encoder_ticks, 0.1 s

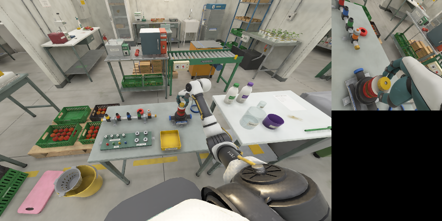R joints 30 27 90 39 -85 -18, 558 -360 150, -1 0 -100, 93 36 -1, 37, tips 15 20 124, 24 72 125, 6 73 125, -10 41 64, -21 39 57. Torso joints 462. Base. Head -22 46. Camera 66 -36 685, 64 -26 -72, -38 -93 0
2388,2356,3067,2494,1082,1839,37,15,20,124,24,72,125,6,73,125,-10,41,64,-21,39,57,462,0,0,2048,1797,2572

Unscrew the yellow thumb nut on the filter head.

2359,2270,3115,2213,1087,2135,37,15,21,124,24,72,125,5,73,125,-10,41,65,-22,39,59,462,0,0,2048,1797,2572
